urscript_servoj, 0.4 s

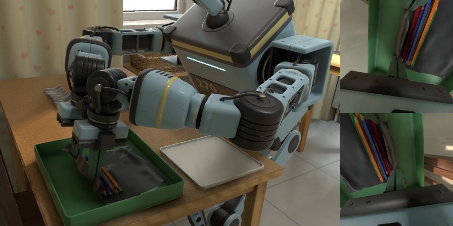R joints 127 7 -91 71 82 -86 -18, 619 2 64, 19 -1 -98, 97 -12 19, 2. L joints 121 25 -81 82 77 -90 -41, 631 121 65, 19 -2 -98, -97 12 -19, 2. Torso joints 278. Base. Camera 919 730 506, -58 -71 -40, -78 62 5
servoj([2.2242, 0.1145, -1.5909, 1.2397, 1.4339, -1.4949, -0.3198]) # right
rq_move(251) # right
servoj([2.1075, 0.4289, -1.4060, 1.4305, 1.3362, -1.5750, -0.7113]) # left
rq_move(251) # left
set_torso([0.278])
set_base([0.000, 0.000, 0.0000])

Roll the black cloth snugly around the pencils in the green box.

servoj([2.2582, 0.1734, -1.6561, 1.4998, 1.3024, -1.4485, -0.0932]) # right
rq_move(255) # right
servoj([2.0986, 0.5485, -1.4404, 1.7139, 1.2134, -1.4939, -0.5361]) # left
rq_move(255) # left
set_base([0.000, 0.000, -0.0001])
